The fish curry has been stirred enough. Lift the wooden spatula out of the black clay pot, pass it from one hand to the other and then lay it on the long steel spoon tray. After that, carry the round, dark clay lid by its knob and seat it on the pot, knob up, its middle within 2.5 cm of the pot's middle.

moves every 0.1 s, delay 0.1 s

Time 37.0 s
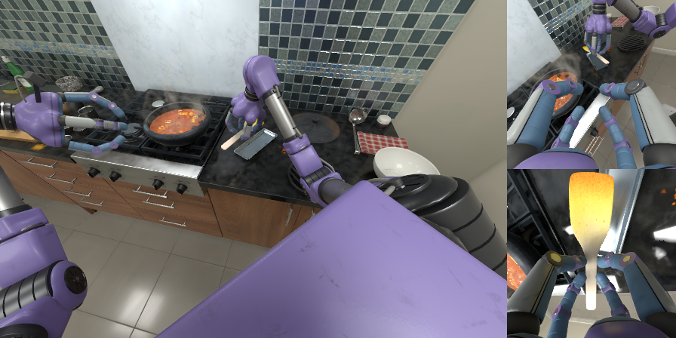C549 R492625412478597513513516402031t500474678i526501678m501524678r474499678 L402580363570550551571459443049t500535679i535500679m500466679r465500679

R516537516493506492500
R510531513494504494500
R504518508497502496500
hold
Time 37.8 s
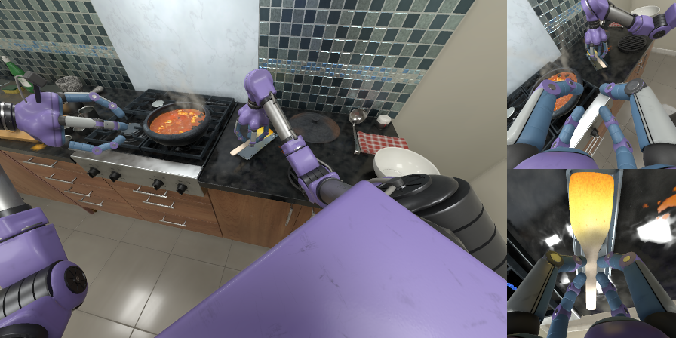C549 R498639417489599506507507401031t500474678i526501678m501524678r474499678 L402580363570550551571459443049t500535679i535500679m500466679r465500679

R499519501498501498500
R499515500
R499512499499500499500
R499509500
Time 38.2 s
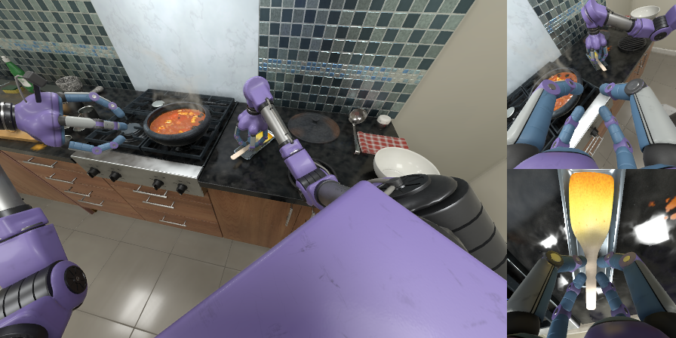C549 R497646417491600504507504400031t500474678i526501678m501524678r474499678 L402580363570550551571459443049t500535679i535500679m500466679r465500679

hold
R500501500
R500500500i498498499r503501499
Rt500501499m498497499r502501499
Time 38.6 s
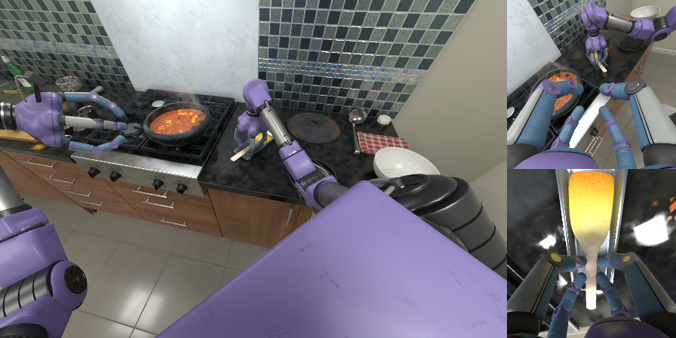C549 R497647417491600504507504400031t500474678i526502678m502524678r473499678 L402580363570550551571459443049t500535679i535500679m500466679r465500679

Ri499498499m498498499
Rt500499500i502498500m499501500r499502500
Rt500493500i507499500m499508500r494502500
Rt500490501i510499502m499512501r490501501
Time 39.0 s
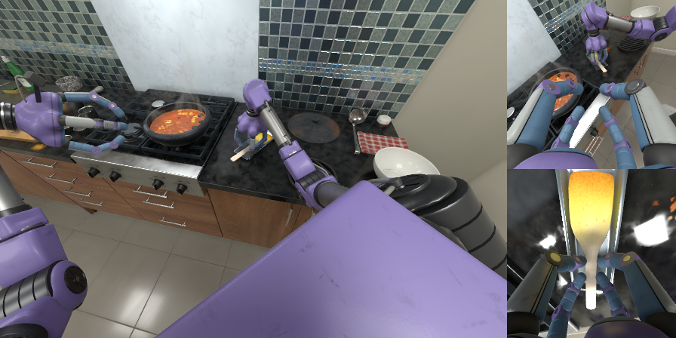C549 R497647417491600504507504400035t500472678i528500678m501526678r472500678 L402580363570550551571459443049t500535679i535500679m500466679r465500679

Ri509500502m499511501
Ri506500501
Rt500498500r498500500
hold
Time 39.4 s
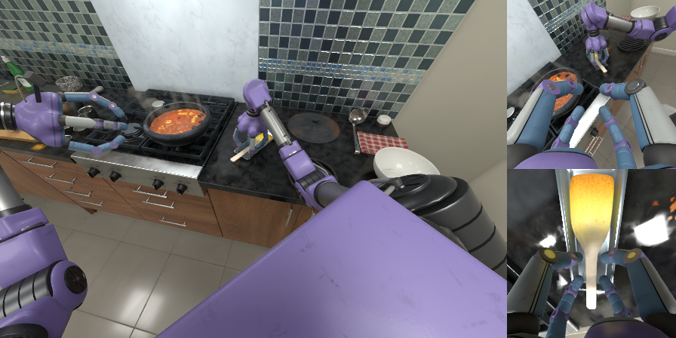C549 R497647417491600504507504400054t500464679i536500679m500537679r464500679 L402580363570550551571459443049t500535679i535500679m500466679r465500679

hold
hold
R500492500502500500500t500499500i501500500m500501500r498500500
R501482500504500501500
